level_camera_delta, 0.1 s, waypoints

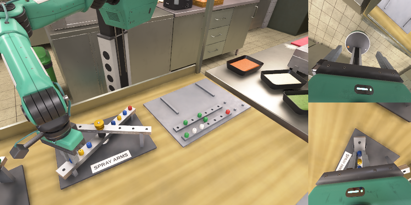R -242 485 310, 0 100 0, -93 1 37, 14. L 142 196 1020, 0 100 -1, -56 0 -83, 110. Base. Camera 549, 1 65 76, 100 -1 0

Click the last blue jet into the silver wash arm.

R499501500500500500512 L500500500501500500500 B501500500
